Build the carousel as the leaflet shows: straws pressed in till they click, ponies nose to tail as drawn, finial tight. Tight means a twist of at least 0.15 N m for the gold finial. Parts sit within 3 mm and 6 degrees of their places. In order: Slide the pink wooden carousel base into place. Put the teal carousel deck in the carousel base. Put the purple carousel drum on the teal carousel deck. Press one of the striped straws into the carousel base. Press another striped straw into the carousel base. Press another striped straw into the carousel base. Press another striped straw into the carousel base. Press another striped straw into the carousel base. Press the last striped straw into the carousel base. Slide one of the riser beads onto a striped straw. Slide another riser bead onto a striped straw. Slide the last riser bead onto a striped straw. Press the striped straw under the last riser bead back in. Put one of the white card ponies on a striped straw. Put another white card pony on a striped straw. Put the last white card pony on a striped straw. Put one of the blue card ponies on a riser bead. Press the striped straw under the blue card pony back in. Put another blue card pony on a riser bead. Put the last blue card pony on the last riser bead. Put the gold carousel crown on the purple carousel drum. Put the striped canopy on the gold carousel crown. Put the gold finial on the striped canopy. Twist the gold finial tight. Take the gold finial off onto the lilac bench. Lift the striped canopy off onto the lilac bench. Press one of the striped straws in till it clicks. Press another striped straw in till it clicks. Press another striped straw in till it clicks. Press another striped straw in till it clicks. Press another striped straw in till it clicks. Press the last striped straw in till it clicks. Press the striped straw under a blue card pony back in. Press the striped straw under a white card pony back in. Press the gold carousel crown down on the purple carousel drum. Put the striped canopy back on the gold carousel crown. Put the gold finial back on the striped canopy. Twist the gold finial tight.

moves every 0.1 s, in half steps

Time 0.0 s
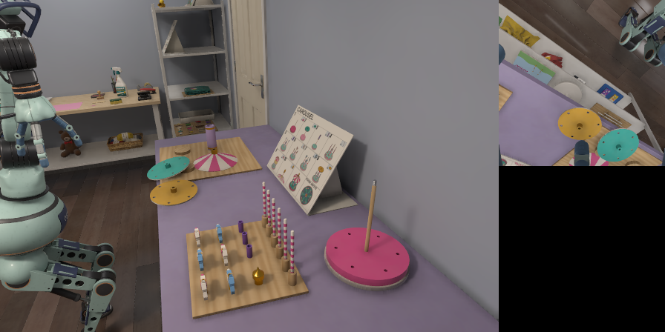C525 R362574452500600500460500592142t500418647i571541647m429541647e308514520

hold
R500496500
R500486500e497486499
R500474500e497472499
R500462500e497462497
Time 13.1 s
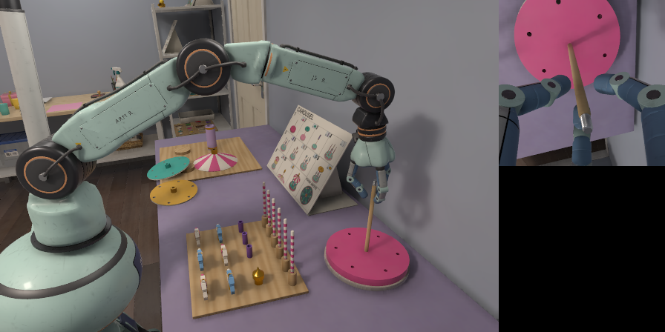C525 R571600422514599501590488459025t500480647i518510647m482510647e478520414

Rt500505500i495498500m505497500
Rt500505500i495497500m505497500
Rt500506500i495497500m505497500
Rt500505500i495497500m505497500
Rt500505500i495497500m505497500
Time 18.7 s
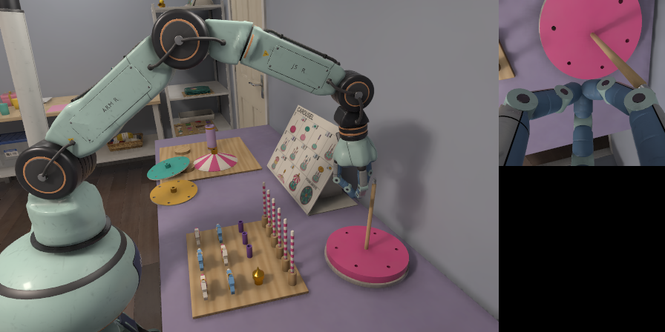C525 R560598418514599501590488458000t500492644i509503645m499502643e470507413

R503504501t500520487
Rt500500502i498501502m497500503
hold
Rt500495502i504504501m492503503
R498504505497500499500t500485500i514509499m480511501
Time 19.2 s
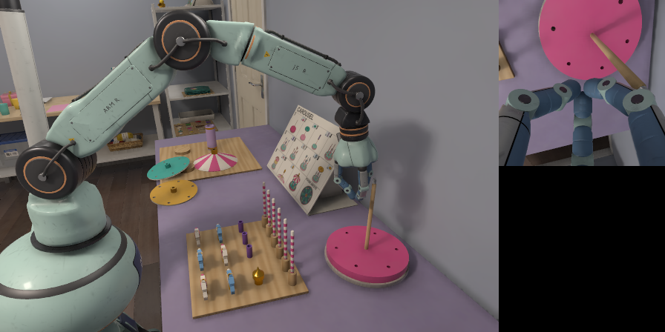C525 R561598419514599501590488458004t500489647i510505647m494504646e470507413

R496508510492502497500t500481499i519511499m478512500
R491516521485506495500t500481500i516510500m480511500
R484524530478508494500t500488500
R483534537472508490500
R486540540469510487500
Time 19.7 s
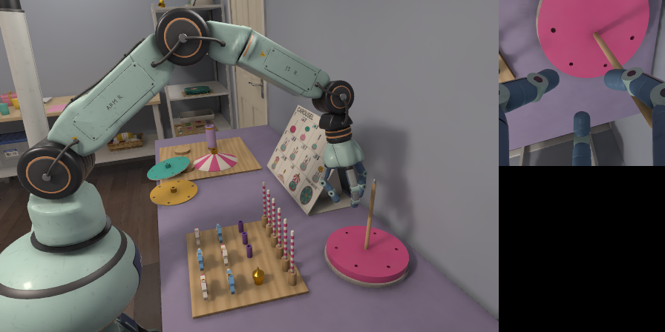C525 R558605425520596482586474456049t500467647i528516647m472516647e468506421

R497546536469510489500
R508550529470510491500
R517550521472508490500
R522552517474508489500
R525552514476508488500
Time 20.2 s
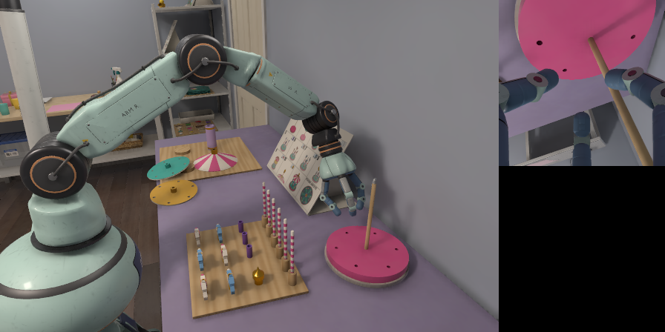C525 R561618431526586456579455458050t500467647i528517647m472516647e473518433

R524552512477508490500
R523548504480506493500
R522540495484504493500
R518532486490502496500
R515524479495500498500
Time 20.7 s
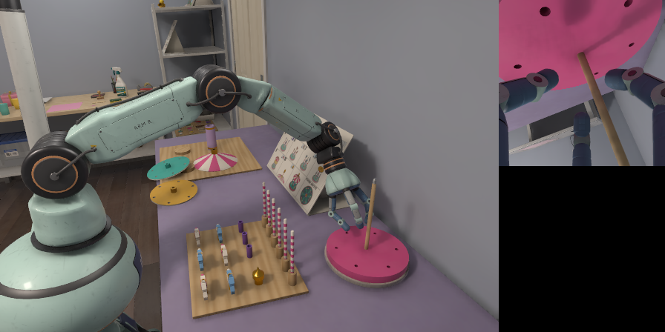C525 R567629430528577443575445463050t500467647i528517647m472516647e479535439

R514518475
R512516476
R511514478
R511514478
R508510484
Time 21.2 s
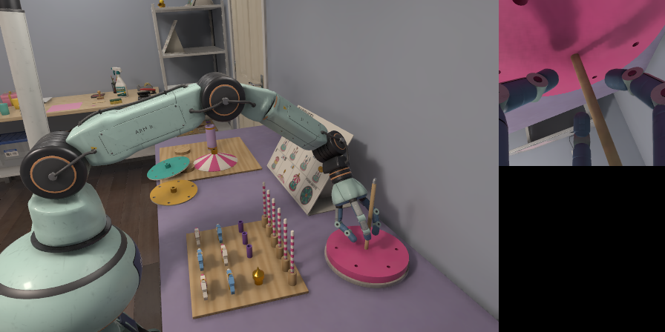C525 R570633424528577442574445463050t500467647i528517647m472516647e482540436

R504506490
hold
hold
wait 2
R499500498
R497502497
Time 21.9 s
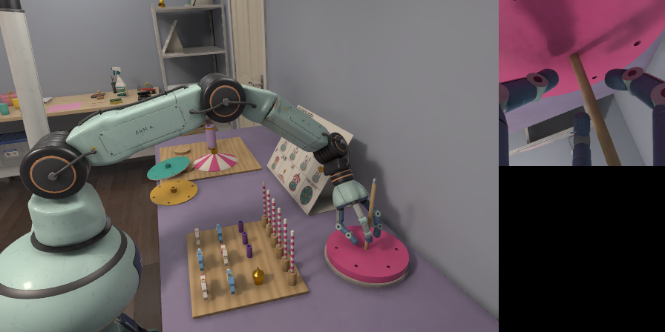C525 R570633423529577442574444463050t500467647i528517647m472516647e482540435

R493504494
R491504495
R491502495
R491502495
R489502494
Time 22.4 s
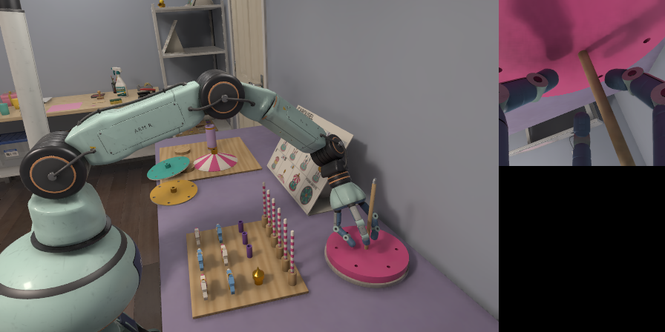C525 R568634421529577443574444463050t500467647i528517647m472516647e482538435

R489502494
R490500496
R490500496
R488500496
R488500496i497498499
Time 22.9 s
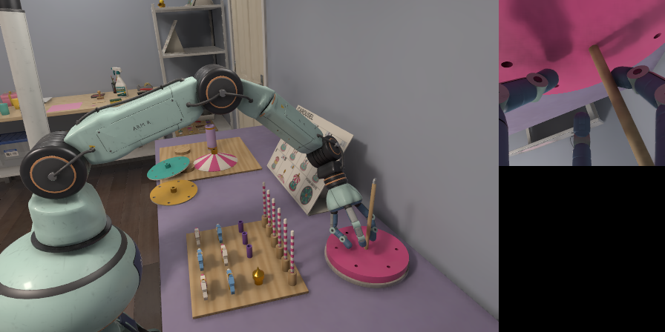C525 R566634420529577443574444463053t500467647i532520647m472516647e481535435

R487500495i495496499
R487500495i493494498
R487500495i490492498
R485500495i489490497
R483498496i487488497
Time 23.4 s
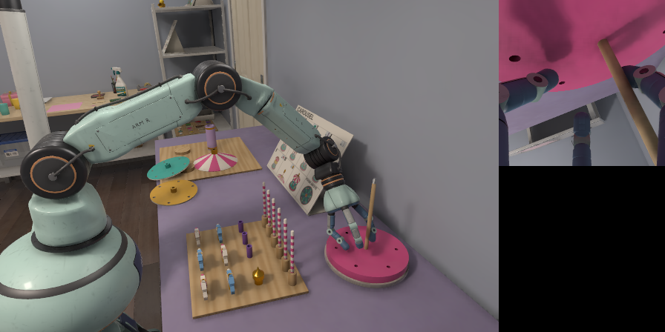C525 R563634419529577443574444463057t500467647i536524648m472516647e480532434

R481500497i485485496
R481500497i484484495
R481500497i483482494
R481500495i482481494
R481498495i480480493
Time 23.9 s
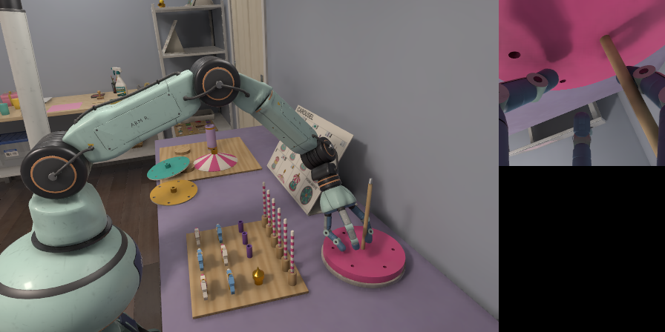C525 R561634418528577442574444462056t500467647i535524648m472516647e479530434

R479498496i480479492
R479500496i479478492
R480500498i481479492
R482500499i483481492
R482500499i483481492
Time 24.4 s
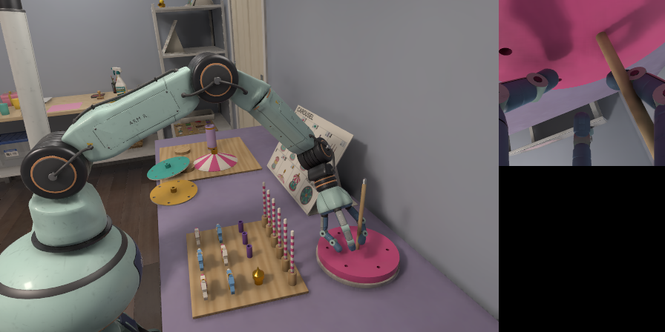C525 R558634417528577442574444462050t500467647i528517645m472516647e478528433

R484500498
hold
Ri486484494
Ri487485495
Ri489486496
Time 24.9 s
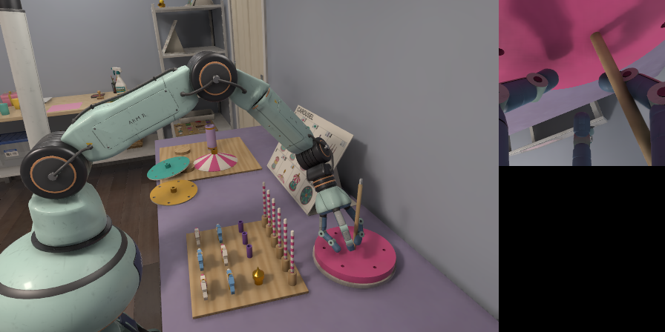C525 R557634417528577442574444462046t500467647i524512644m472516647e478527433

Ri490488496
Ri492490497
Ri494492498
Ri496494499
Ri497495499
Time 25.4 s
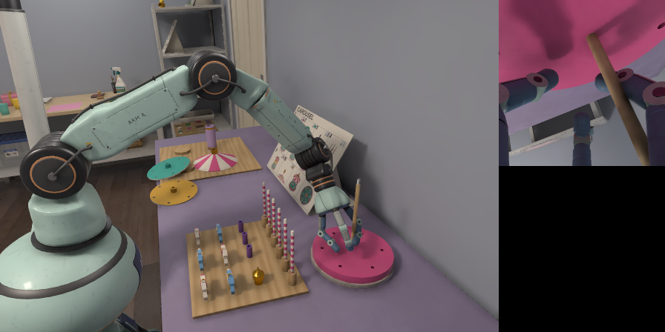C525 R557634417528577443574444462044t500467647i522510645m472516647e478527433

Ri498497499
Ri499498499
Ri501499500
Ri502500500
R497500499i503501501
R493500499i503502501
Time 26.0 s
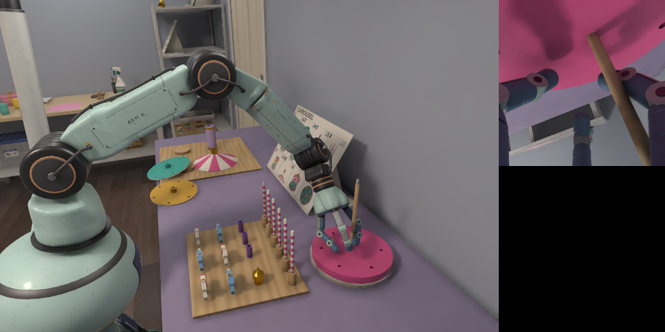C525 R556634416528577443574444463046t500467647i525512646m472516647e478527433

R491500499i503503501
R491500499i502502500
R491500499i501501500
R491500499i500501500
R493500499
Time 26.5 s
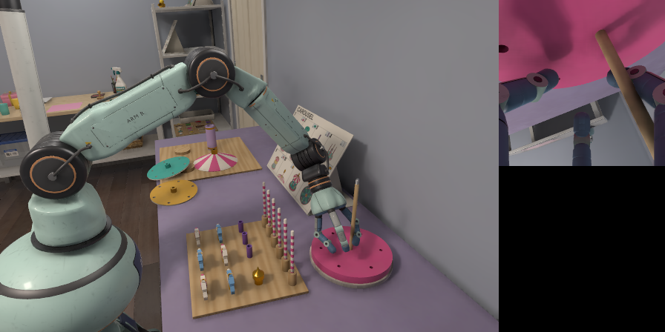C525 R554634416528577442574444463052t500467647i531518647m472516647e477525433

hold
Ri497498499
Ri496497499
hold
R503500503i496497499
R512498508i495497500
R519496514
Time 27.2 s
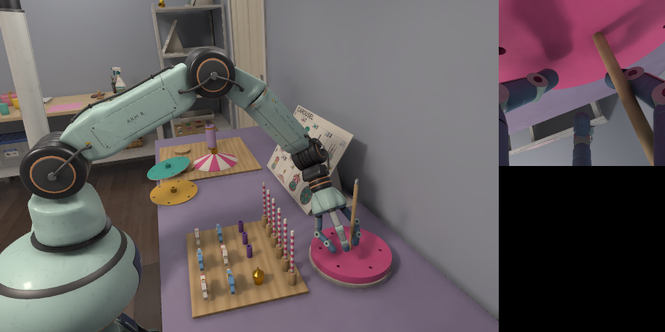C525 R555634417528577442574445463049t500467647i528516646m472516647e477526434

R524494521i499500500
R518490529i502501500
R510482535
R499468539
R487456542
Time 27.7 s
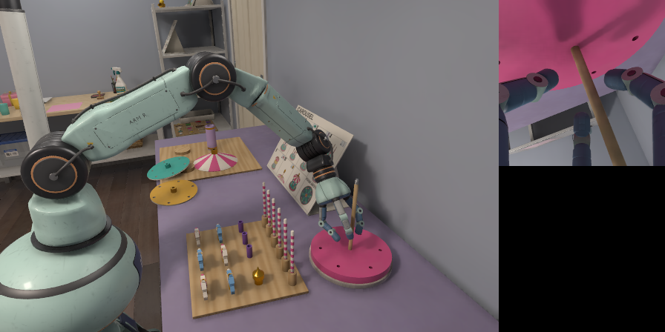C525 R558629425528577443574444463050t500467647i528516646m472516647e477527437

R475440538
R466426529
R465438525
R470472523
R466496538503498501500
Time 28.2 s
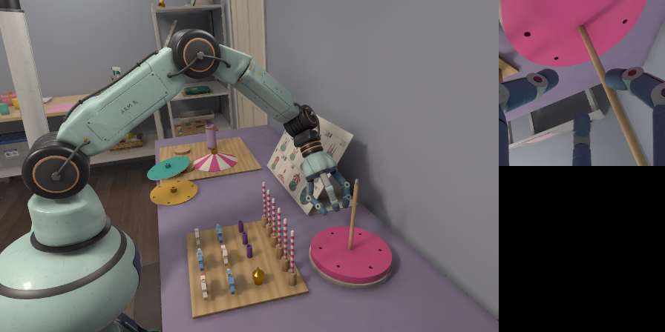C525 R550615433529577443574444463050t500467647i528516646m472516647e469515440

R451502561505496502500
R435502585507494501500
R426502599509492501500
R425502606511490500500
R425504606513490499500
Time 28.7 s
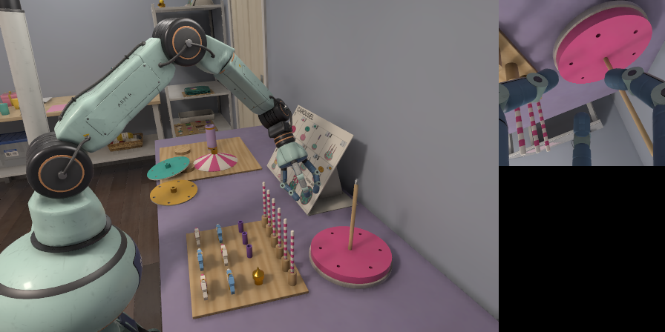C525 R533616456532580450577447464050t500467647i528516646m472516647e459509449

R423508607513490501500
R421508608513490501500
R420510606515488500500
R419510602514486498500
R417512599514486498500
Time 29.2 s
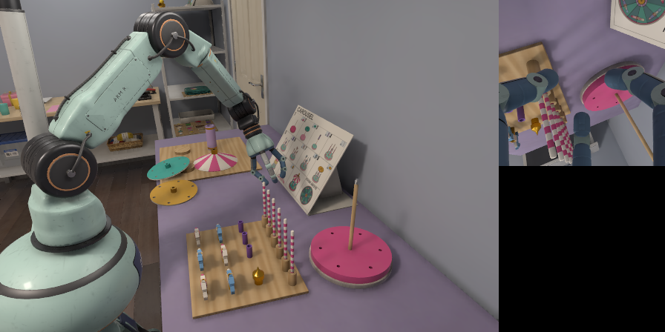C525 R512618485538585464580450467050t500467647i528516646m472516647e447505459

R413512598516486498500
R411512595516486498500
R407512594516486498500
R406512592517484495500
R404512589517484495500
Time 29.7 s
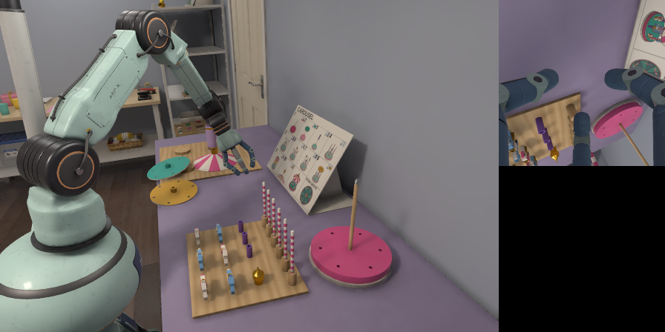C525 R487621511545588483583452471050t500467647i528516646m472516647e434504468

R401510586517484495500
R398508585517482493500
R396506584518482491500
R395506582518482491500
R394506580516484491500
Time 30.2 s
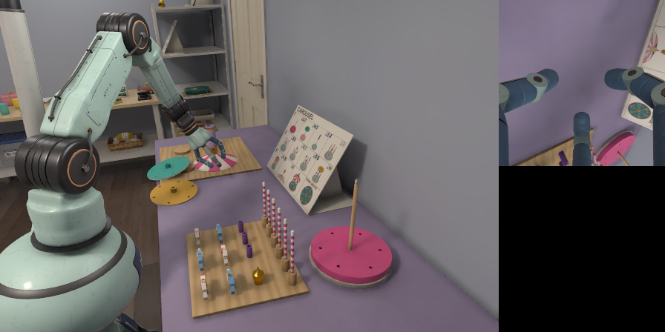C525 R460623535553585504583450477050t500467647i528516646m472516647e418505476

R395504577516484491500
R391500577518482491500
R390500575517482489500
R392498574517484489500
R392498574515486490500
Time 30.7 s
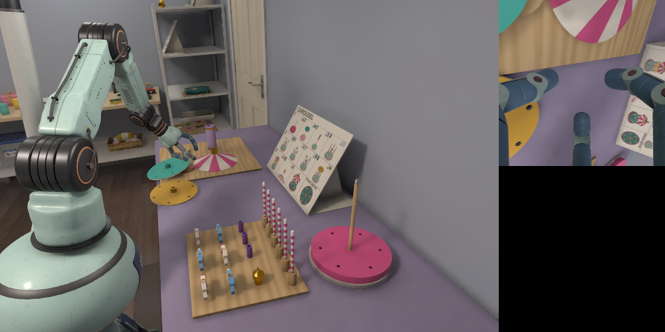C525 R431623556558577525581445481050t500467647i528516646m472516647e401510483

R390500575514486488500
R390506575514486488500
R399514571514488488500
R416524564513488488500
R438528549510492492500
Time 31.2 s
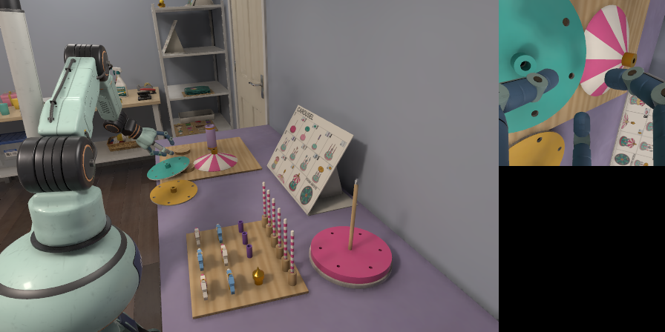C525 R403626576563567540577438483050t500467647i528516646m472516647e383524491

R463524530507494495500
R483516516
hold
hold
hold
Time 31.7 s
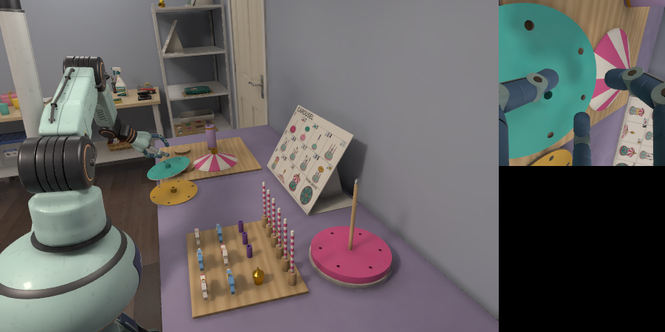C525 R398629580563564543576437483050t500467647i528516646m472516647e379530493

Rt500513500i511507500m493504500
Rt500508503i515509502
Rt500508503i515509502
Rt500510501i515509500m497502500
Rt500514498i511506498
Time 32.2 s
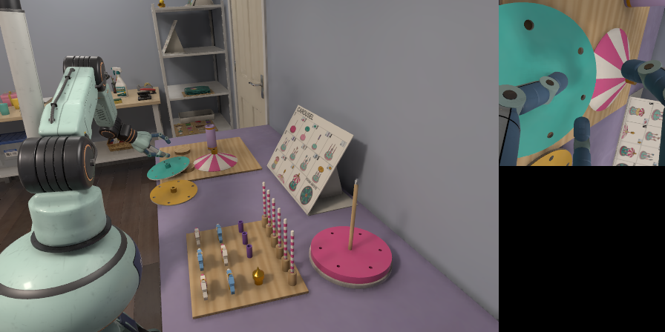C525 R398629580563564544576437483060t500478649i544526648m465520647e379530493

Rt500514497
Rt500509498i504502499
hold
hold
R498510501
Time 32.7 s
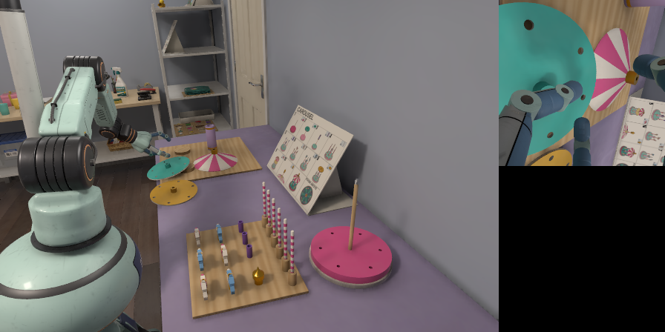C525 R398629580563564544576437483057t500492647i552530647m465521647e379530493

R498522501
R496536500
R496544500
R496540500
R499534498
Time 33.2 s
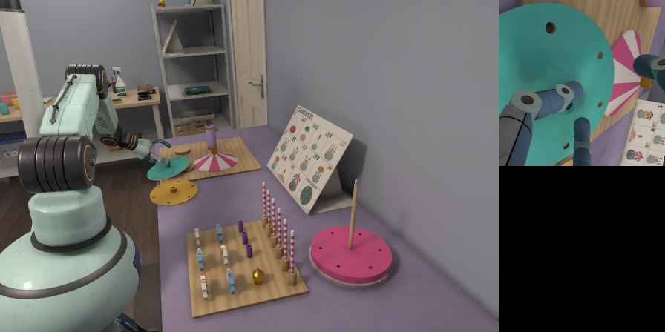C525 R397638580563564543576437483056t500492647i552530647m465521647e378537495

R503522497
R503510497
hold
R502500499
hold
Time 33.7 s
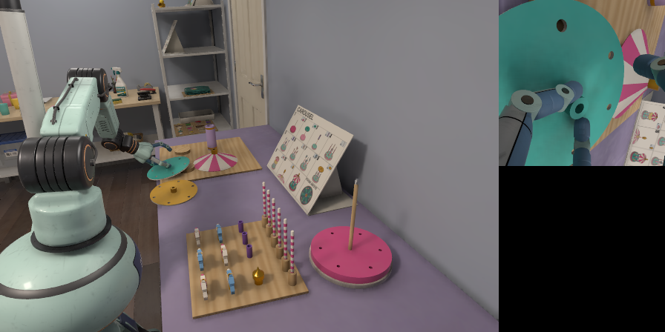C525 R398641580563564544576437483056t500492647i552530647m465521647e378539495

hold
Rm505497500
Rm503498502
Rm503498501
Rm503498501
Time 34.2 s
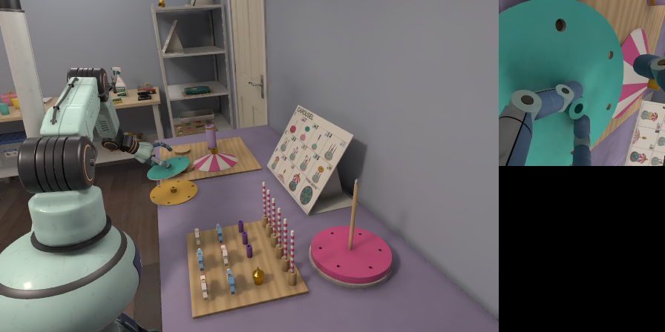C525 R398641580563564544576437483054t500492647i552530647m467519648e378539495

Rm505497500
hold
Rm505497500
Rm505497500
Rm505497500
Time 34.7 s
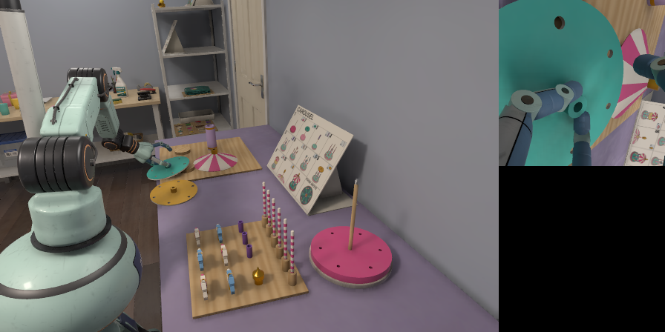C525 R398641580563564544576437483050t500492647i552530647m473516648e378539495

Rm505497500
Rt500501499m505497500
hold
R500498500m505497499
R500486500t500502499
R502470499
